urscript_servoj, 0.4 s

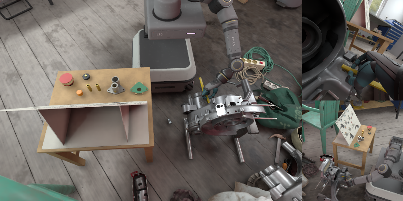R joints -89 107 -60 72 32 56 141, 447 195 299, 45 -14 -88, 9 -97 21, 1, tips 15 29 90, 16 47 92, 6 38 52. Torso joints 179. Base. Camera 881 -108 1099, -48 1 -88, 4 100 -1
servoj([-1.5558, 1.8592, -1.0467, 1.2603, 0.5561, 0.9774, 2.4525])
rq_move(253)
set_thumb([0.015, 0.029, 0.090])
set_index([0.016, 0.047, 0.092])
set_middle([0.006, 0.038, 0.052])
set_torso([0.179])
set_base([0.000, 0.000, 0.0000])

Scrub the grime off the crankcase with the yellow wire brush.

servoj([-1.5264, 1.8626, -1.0533, 1.2290, 0.5447, 0.9852, 2.4528])
rq_move(255)
set_thumb([0.017, 0.052, 0.074])
set_index([0.021, 0.025, 0.072])
set_base([0.000, 0.000, 0.0002])
